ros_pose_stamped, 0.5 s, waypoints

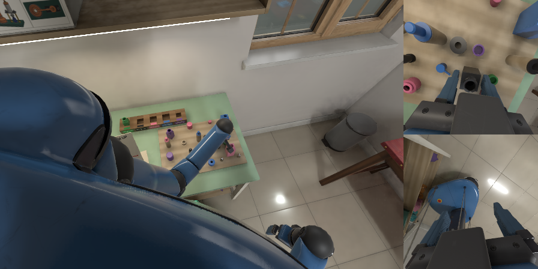R 230 -236 131, 0 0 -100, -8 -100 0, 94. L 513 185 57, 13 15 -98, 75 -66 -1, 48. Base. Head 30 59. Camera 88 34 891, 44 26 -86, 50 -87 0
right_pose: {position: {x: 0.2298, y: -0.2356, z: 0.1313}, orientation: {x: 0.999, y: -0.042, z: -0.001, w: 0.002}}
right_gripper: {position: 0.0940}
left_pose: {position: {x: 0.5132, y: 0.1849, z: 0.0569}, orientation: {x: -0.907, y: -0.410, z: -0.089, w: 0.044}}
left_gripper: {position: 0.0484}
base: {forward: 0.0000, left: 0.0000, turn_left: 0.000}
head: {pan: 0.525, tilt: 1.036}

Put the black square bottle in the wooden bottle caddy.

right_pose: {position: {x: 0.2301, y: -0.2355, z: 0.1311}, orientation: {x: 0.999, y: -0.039, z: 0.005, w: 0.000}}
left_pose: {position: {x: 0.5133, y: 0.1849, z: 0.0557}, orientation: {x: -0.906, y: -0.410, z: -0.094, w: 0.044}}
left_gripper: {position: 0.0314}
base: {forward: -0.0004, left: 0.0004, turn_left: 0.000}
head: {pan: 0.514, tilt: 1.036}
